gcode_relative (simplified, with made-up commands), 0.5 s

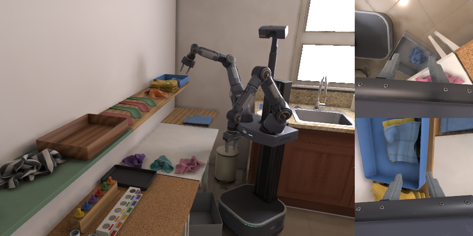R 309 -644 1308, 14 -45 -88, -67 61 -42, 45. L 470 171 941, 0 0 -100, 100 1 0, 55. Base. Camera 1544 1267 1670, -49 -80 -33, -85 52 1

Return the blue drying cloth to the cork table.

T1 G91 G1 X25.6 Y-66.1 Z-25.0 A2.8 B10.0 C-1.9 S40.8
